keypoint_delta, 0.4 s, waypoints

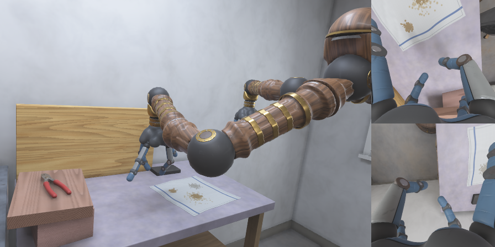R 350 272 1321, 1 100 0, -96 1 28, 45, tips 0 -32 179, 146 0 158, 0 32 179, -146 0 158. L -84 350 946, 3 100 8, 87 1 -50, 46, tips 0 33 179, 146 0 158, 0 -33 179, -143 0 160. Camera 1385, 2 16 99, 99 -11 0

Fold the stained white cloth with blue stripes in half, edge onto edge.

R396576400492501479502500521t500500500i500500500m500500500r500500500 L574566560482500474503502488t500500500i499500500m500500500r496500497
